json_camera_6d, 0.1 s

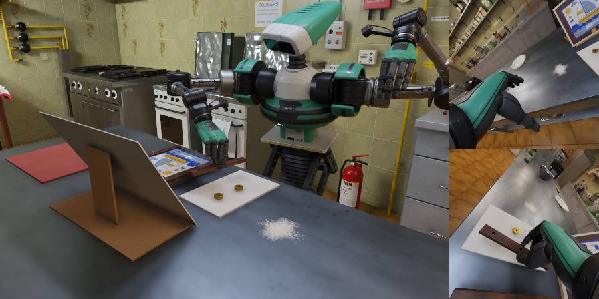R -17 44 1052, 4 95 30, 56 22 -80, 8, tips 14 29 124, 16 60 125, 7 43 68, -10 40 61, -21 41 54. L 416 -144 868, -7 98 21, 53 -14 84, 96, tips 15 12 123, 21 -106 124, 4 -106 125, -13 -107 122, -28 -104 102. Base. Camera 468, -1 -94 -34
{"right": {"position": [-0.017, 0.044, 1.052], "rotation": [0.828, -0.200, 0.524, 0.559, 0.223, -0.799], "gripper": 0.008, "thumb": [0.014, 0.029, 0.124], "index": [0.016, 0.060, 0.125], "middle": [0.007, 0.043, 0.068], "ring": [-0.010, 0.040, 0.061], "little": [-0.021, 0.041, 0.054]}, "left": {"position": [0.416, -0.144, 0.868], "rotation": [-0.846, -0.171, 0.505, 0.528, -0.136, 0.838], "gripper": 0.096, "thumb": [0.015, 0.012, 0.123], "index": [0.021, -0.106, 0.124], "middle": [0.004, -0.106, 0.125], "ring": [-0.013, -0.107, 0.122], "little": [-0.028, -0.104, 0.102]}, "base": [0.000, 0.000, 0.000]}

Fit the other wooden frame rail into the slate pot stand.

{"right": {"position": [-0.032, 0.020, 1.052], "rotation": [0.886, -0.168, 0.431, 0.462, 0.251, -0.851], "gripper": 0.000, "thumb": [0.016, 0.043, 0.121], "index": [0.018, 0.047, 0.120], "middle": [0.007, 0.043, 0.065], "ring": [-0.010, 0.041, 0.058], "little": [-0.021, 0.041, 0.052]}, "left": {"position": [0.416, -0.143, 0.869], "rotation": [-0.846, -0.170, 0.505, 0.528, -0.137, 0.838], "gripper": 0.096, "thumb": [0.015, 0.012, 0.123], "index": [0.021, -0.106, 0.124], "middle": [0.004, -0.106, 0.125], "ring": [-0.013, -0.107, 0.122], "little": [-0.028, -0.104, 0.102]}, "base": [0.000, 0.000, 0.000]}
